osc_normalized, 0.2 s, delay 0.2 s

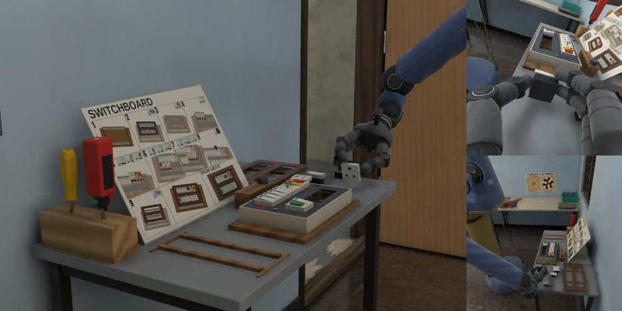R 595 -518 70, 7 94 -34, 98 0 20, 34, tips 0 -29 177, 15 25 178, -15 29 178. Camera 136 995 467, 46 -86 -23, -88 -47 -2

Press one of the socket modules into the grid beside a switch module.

[0.013, 0.008, 0.001, 0.000, 0.000, 0.000, 0.77, 0.000, 0.014, 0.000, 0.000, -0.013, 0.001, 0.000, -0.014, -0.001]
